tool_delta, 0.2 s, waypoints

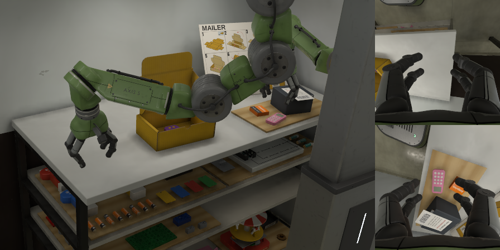R 379 710 1672, 0 100 0, -83 0 56, 70, tips 19 -43 146, 18 43 146, -18 43 147, -18 -43 146. L -203 715 1195, 3 96 27, -84 17 -51, 59, tips 19 37 146, 18 -38 146, -18 -38 146, -18 38 146. Base. Camera 826, 3 45 89, 100 -8 0

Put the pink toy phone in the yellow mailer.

R487493500500499509501t500500500i500500500m500500500r500500500 L500500500500500500501t500500500i500500500m500500500r500500500 B500500500
